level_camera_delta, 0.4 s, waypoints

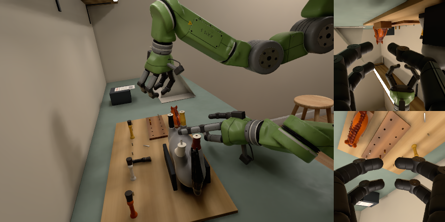R -61 198 639, -26 94 24, -69 -1 -73, 15, tips 18 -16 131, 18 15 130, -18 15 130, -18 -16 130. L 85 279 526, -60 21 77, -80 -6 -60, 21, tips 18 4 145, 18 -33 147, -18 -33 146, -18 109 122. Base. Camera 359, -5 38 92, 99 12 0

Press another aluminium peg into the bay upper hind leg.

R485516588500525500501t500500500i500500500m500500500r500500500 L502514500505500492501t500500500i500500500m500500500r500498502 B500500500
